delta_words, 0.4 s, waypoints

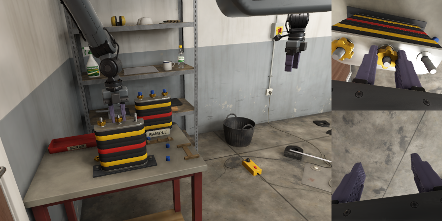R 580 225 1074, 0 100 0, 71 0 71, 76. L -209 347 849, 0 100 0, 97 0 25, 31. Base. Camera 573, -2 36 93, 100 5 0

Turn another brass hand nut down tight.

L right 0 cw 54 close 31 B500500500
